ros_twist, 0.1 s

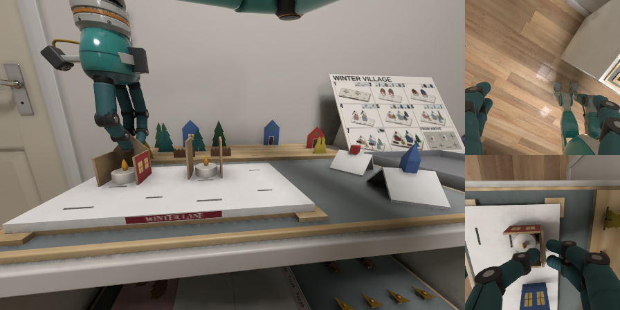R 482 -58 86, 9 -5 -100, 89 -44 10, 7, tips 0 -12 145, 12 13 146, -12 12 147. L 423 303 211, -1 0 -100, 0 -100 0, 126, tips 0 75 145, 12 -74 147, -12 -74 147. Base. Head -34 14. Camera 168 -53 126, 80 -55 -25, -57 -82 0

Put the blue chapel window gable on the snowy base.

right_twist: {linear: {x: 0.000, y: 0.000, z: 0.000}, angular: {x: 0.00, y: 0.00, z: 0.00}}
right_gripper: {position: 0.013}
right_thumb: {thumb_x: 0.000, thumb_y: 0.000, thumb_z: 0.000}
right_index: {index_x: 0.000, index_y: 0.000, index_z: 0.000}
right_middle: {middle_x: 0.000, middle_y: 0.000, middle_z: 0.000}
left_twist: {linear: {x: 0.000, y: 0.000, z: 0.000}, angular: {x: 0.00, y: 0.00, z: 0.00}}
left_gripper: {position: 0.126}
left_thumb: {thumb_x: 0.000, thumb_y: 0.000, thumb_z: 0.000}
left_index: {index_x: 0.000, index_y: 0.000, index_z: 0.000}
left_middle: {middle_x: 0.000, middle_y: 0.000, middle_z: 0.000}
cmd_vel: {linear: {x: 0.000, y: 0.000}, angular: {z: 0.00}}
head: {pan: 0.00, tilt: 0.00}
